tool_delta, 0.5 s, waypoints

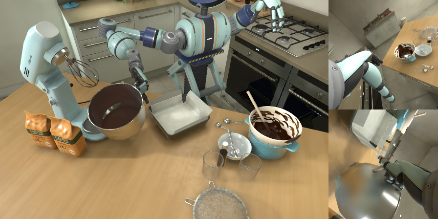R -155 593 750, -49 19 -85, 87 13 -48, 0, tips 67 97 75, 23 47 57, 5 45 54, -12 43 57. L 403 385 949, 0 100 0, -54 0 84, 96, tips 15 12 123, 21 -106 124, 4 -106 125, -13 -107 122. Camera 780, -2 66 75, 100 3 0

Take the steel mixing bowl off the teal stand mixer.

R450593469513512514501t497498504i500502499m500503499r499503495 L499501500500500500500
